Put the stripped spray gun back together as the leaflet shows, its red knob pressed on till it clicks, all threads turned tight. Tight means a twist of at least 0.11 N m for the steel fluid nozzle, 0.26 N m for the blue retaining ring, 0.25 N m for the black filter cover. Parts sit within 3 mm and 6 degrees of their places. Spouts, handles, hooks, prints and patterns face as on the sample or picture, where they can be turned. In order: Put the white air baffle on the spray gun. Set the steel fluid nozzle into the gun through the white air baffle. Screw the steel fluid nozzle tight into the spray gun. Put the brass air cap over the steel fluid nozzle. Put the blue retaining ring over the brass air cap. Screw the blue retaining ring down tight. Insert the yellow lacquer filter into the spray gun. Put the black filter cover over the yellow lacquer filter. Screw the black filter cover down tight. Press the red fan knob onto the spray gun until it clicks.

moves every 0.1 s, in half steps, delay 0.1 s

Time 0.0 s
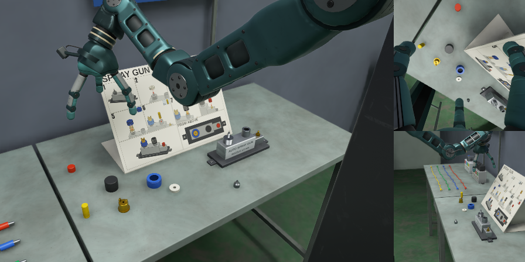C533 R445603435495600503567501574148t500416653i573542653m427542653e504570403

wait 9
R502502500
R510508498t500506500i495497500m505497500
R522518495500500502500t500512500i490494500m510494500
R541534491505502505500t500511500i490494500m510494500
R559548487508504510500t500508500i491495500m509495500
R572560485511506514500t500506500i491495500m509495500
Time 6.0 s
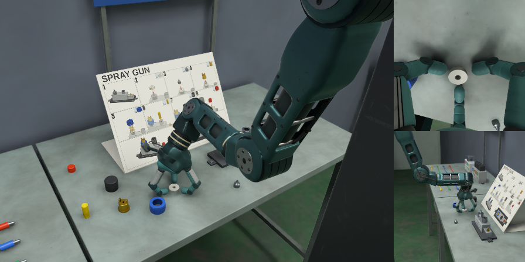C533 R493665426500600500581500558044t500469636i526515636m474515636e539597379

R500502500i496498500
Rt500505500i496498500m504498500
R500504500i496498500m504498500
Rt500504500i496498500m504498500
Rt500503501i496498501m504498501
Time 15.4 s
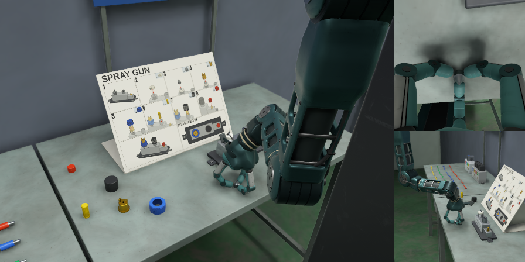C533 R538665431500600500600500500018t500480637i514508637m486508637e551601366

Rt500504499i500500499m500500499
Rt500501498i497498497m503498497
Rt500503497i493496495m506496495
Rt500505496i490494493m510494493
R500494500
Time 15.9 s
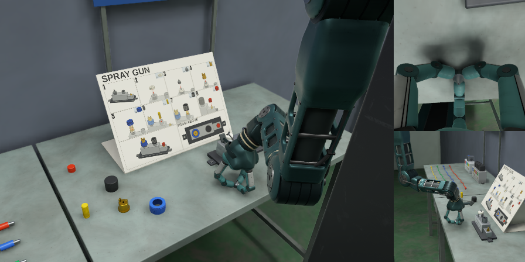C533 R538665431500600500600500500013t500483636i512507636m488507636e551601366

R500484500
R503472503
R508464507502502500500
R518458519508506500500
R529458529514508499500
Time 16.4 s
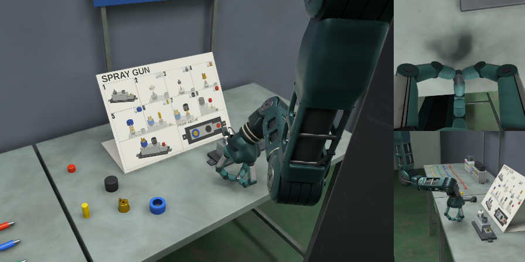C533 R539659432500600501600500499012t500484635i512507636m488507636e552601366

R539462537520512500500
R543466540524516499500
R546470541526518498500
R545472546526520498500
R547474547527520500500
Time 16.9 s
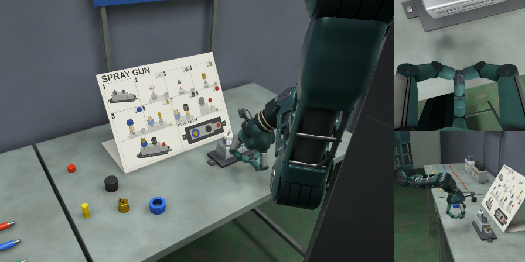C533 R549650443502598521599501486012t500484635i512507636m488507636e552601364

R549474549525520501500
R551476548523518501500
R549478547520514500500
R541482540515510501500
R531486532508506500500
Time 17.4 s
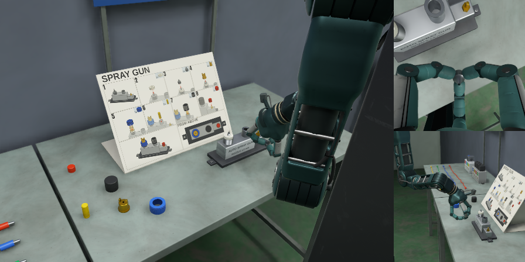C533 R562643456506592540596506472012t500484635i512507636m488507636e554601366

R521490524
R514494516502502500500
R508496507
R502498502
hold
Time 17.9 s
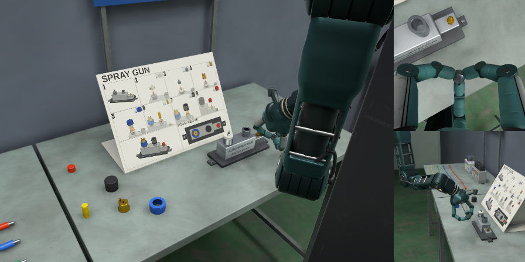C533 R567641461507590542595507469012t500484635i512507636m488507636e556600370

hold
B499500503
B498500513
B495500528
B492500544
R498498498 B489499556
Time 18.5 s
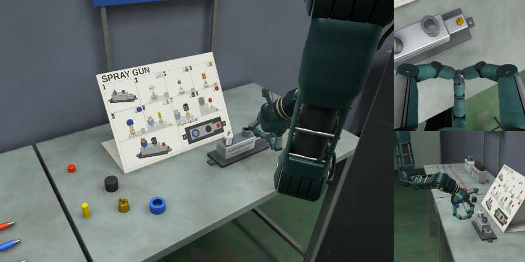C533 R561641460505590542596507474012t500484635i512507636m488507636e555600369

B488499565
R498498498500498500500 B487499571
B486499574
B485499576
B486499574
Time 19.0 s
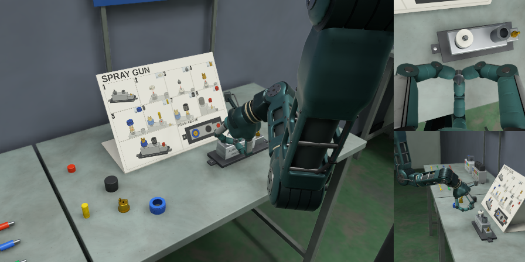C533 R533641450494590542600507500012t500484635i512507636m488507636e551600362

B487499568
B489499559
B491499548
B494500534
B496500520
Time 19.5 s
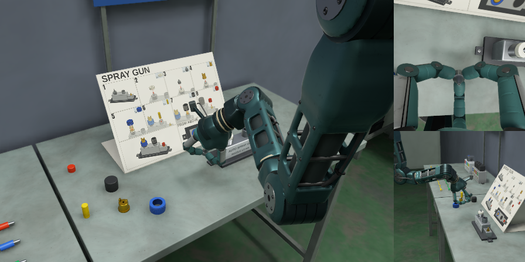C533 R512641437484590540597507522012t500484635i512507636m488507636e548600354

R502502502
R502500502
Rt500504498i490496493
R500500502500502500500
hold
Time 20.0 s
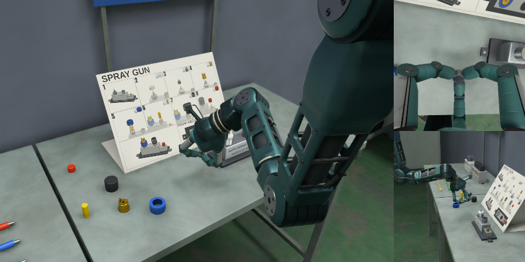C533 R510641435484590539597507524013t500484635i512507636m488507636e548600353

hold
hold
R508494510
R518490525496502499500
R530482545487506499500
R539476559481512496500
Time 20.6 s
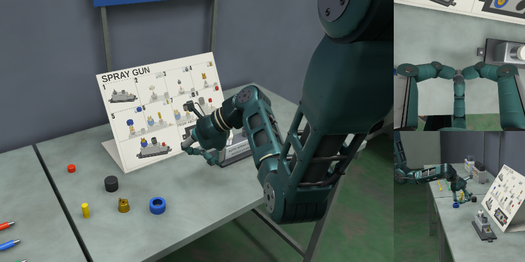C533 R512640438484591539597507523013t500484636i512507636m488507636e548599355

R543474567474516493500
R542476563470518492500
R539478559470518492500
R539480557472518492500
R539484557474516491500
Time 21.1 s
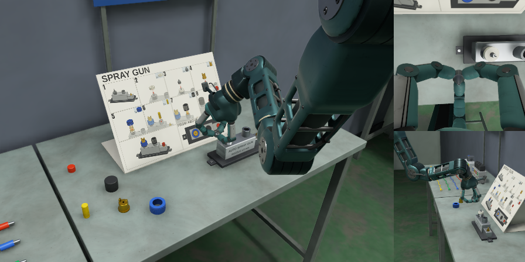C533 R523635453493598518600506508013t500484636i512507636m488507636e548591379

R538490555478512492500
R530504547484508493500i490496493m510495493
R524518536491506496500i490496493m510495493
R514522519i490496493m510495493
R505518505i490496493m510496493
